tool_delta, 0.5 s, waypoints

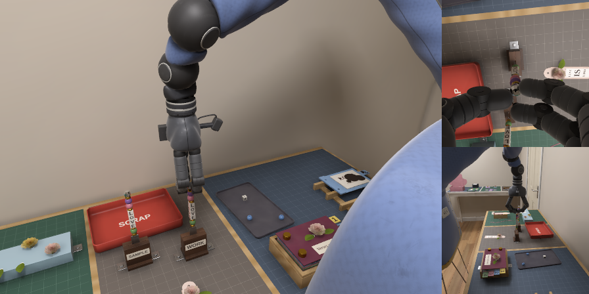R -81 406 600, 0 100 -1, 27 -1 -96, 1, tips 0 -14 159, 15 13 161, -15 5 158. Camera 609, 0 46 89, 100 1 0

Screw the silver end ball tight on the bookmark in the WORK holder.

R504493500500500609499t500507496i500494496m500500499
